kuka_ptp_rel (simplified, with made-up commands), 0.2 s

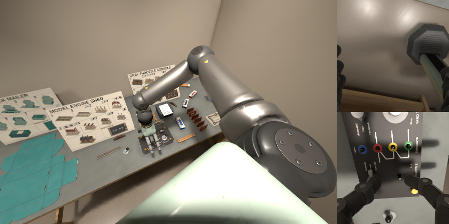R joints 97 28 -123 107 -60 -3 -4, 469 -147 99, 0 -1 -100, -99 17 0, 30, tips 0 -25 145, 23 103 129, 0 23 147, -23 102 129. L joints 12 146 -26 128 -48 37 -147, 317 484 384, 0 0 -100, 0 -100 0, 126, tips 0 76 145, 23 -74 147, 0 -74 147, -23 -74 147. Torso joints 867. Base. Head -34 49. Camera 119 -43 741, 54 -37 -75, -57 -82 0

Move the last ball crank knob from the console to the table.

R: PTP_REL {A1 0.30, A2 7.86, A3 -0.62, A4 4.18, A5 -0.69, A6 -2.30, A7 -4.19}
R: GRIP(30.8)
L: PTP_REL {A1 0.03, A2 0.08, A3 0.06, A4 -0.04, A5 -0.04, A6 0.13, A7 -0.01}
